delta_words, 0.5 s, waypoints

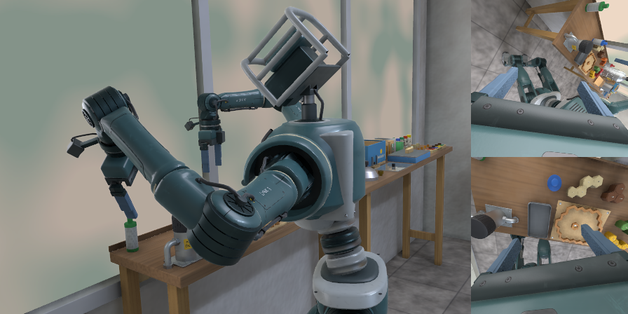R -90 261 1454, 0 100 0, 29 0 96, 110. L -201 199 873, 10 81 57, 20 -58 79, 110. Base. Camera 1379, -1 16 99, 100 5 0

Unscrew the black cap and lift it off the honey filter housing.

R right 0 L left 7 down 39 away 161 tipnear 14 cw 29 tipleft 8 B500500500
